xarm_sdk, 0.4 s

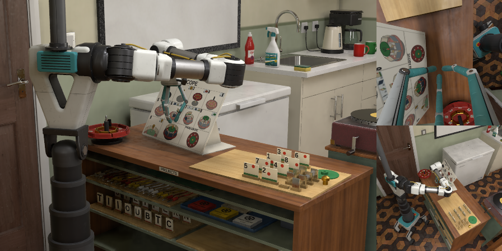R 473 -249 958, 1 0 -100, -41 91 0, 17, tips 0 -15 199, 13 8 199, -13 8 199. Base. Camera -1827 -902 1543, 94 24 -25, 24 -97 0
arm.set_servo_cartesian([472.9, -249.4, 958.2, 179.9, 0.4, -155.9])
arm.set_gripper_position(83)
arm.move_thumb(0.0, -15.0, 199.1)
arm.move_index(12.9, 7.5, 199.1)
arm.move_middle(-12.8, 7.9, 199.0)
base.move(0.0, 0.0, 0.0)

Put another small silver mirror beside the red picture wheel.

arm.set_servo_cartesian([407.4, -372.3, 953.2, 180.2, -0.2, -186.1])
arm.move_thumb(0.0, -15.6, 199.1)
arm.move_index(12.3, 7.6, 199.0)
arm.move_middle(-12.2, 7.6, 199.4)
base.move(0.0, 0.1, 0.0)
